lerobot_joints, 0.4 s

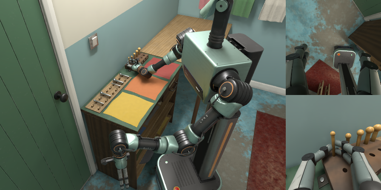R joints -29 46 77 121 61 42, 310 -757 862, 39 -92 -5, -92 -39 1, 2, tips 0 -10 145, 12 10 146, -12 9 146. L joints 28 0 88 0 -115 90, 545 237 894, 0 0 -100, 0 -100 0, 126, tips 0 75 145, 12 -74 147, -12 -74 147. Torso joints 742. Base. Camera 581 764 1828, -19 -73 -66, -97 24 1
{"right_j1.pos": -28.8, "right_j2.pos": 45.9, "right_j3.pos": 76.6, "right_j4.pos": 121.4, "right_j5.pos": 61.0, "right_j6.pos": 41.9, "right_grip.pos": 2, "right_thumb_x.pos": 0.0, "right_thumb_y.pos": -9.9, "right_thumb_z.pos": 145.0, "right_index_x.pos": 11.5, "right_index_y.pos": 9.7, "right_index_z.pos": 146.2, "right_middle_x.pos": -11.5, "right_middle_y.pos": 9.5, "right_middle_z.pos": 146.3, "left_j1.pos": 27.7, "left_j2.pos": 0.0, "left_j3.pos": 87.7, "left_j4.pos": -0.1, "left_j5.pos": -115.3, "left_j6.pos": 90.0, "left_grip.pos": 100, "left_thumb_x.pos": 0.0, "left_thumb_y.pos": 75.1, "left_thumb_z.pos": 145.4, "left_index_x.pos": 11.5, "left_index_y.pos": -74.1, "left_index_z.pos": 146.5, "left_middle_x.pos": -11.5, "left_middle_y.pos": -74.1, "left_middle_z.pos": 146.5, "t1.pos": 741.6, "forward.pos": 0.0, "left.pos": 0.0, "turn_left.pos": 0.0}

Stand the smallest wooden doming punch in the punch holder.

{"right_j1.pos": -28.8, "right_j2.pos": 45.9, "right_j3.pos": 76.6, "right_j4.pos": 121.4, "right_j5.pos": 61.0, "right_j6.pos": 41.9, "right_grip.pos": 5, "right_thumb_x.pos": 0.0, "right_thumb_y.pos": -12.4, "right_thumb_z.pos": 145.3, "right_index_x.pos": 11.5, "right_index_y.pos": 11.8, "right_index_z.pos": 146.3, "right_middle_x.pos": -11.5, "right_middle_y.pos": 11.7, "right_middle_z.pos": 146.4, "left_j1.pos": 27.7, "left_j2.pos": 0.0, "left_j3.pos": 87.7, "left_j4.pos": -0.1, "left_j5.pos": -115.3, "left_j6.pos": 90.0, "left_grip.pos": 100, "left_thumb_x.pos": 0.0, "left_thumb_y.pos": 75.2, "left_thumb_z.pos": 145.4, "left_index_x.pos": 11.5, "left_index_y.pos": -74.1, "left_index_z.pos": 146.5, "left_middle_x.pos": -11.5, "left_middle_y.pos": -74.1, "left_middle_z.pos": 146.5, "t1.pos": 741.6, "forward.pos": 0.0, "left.pos": 0.1, "turn_left.pos": 0.0}
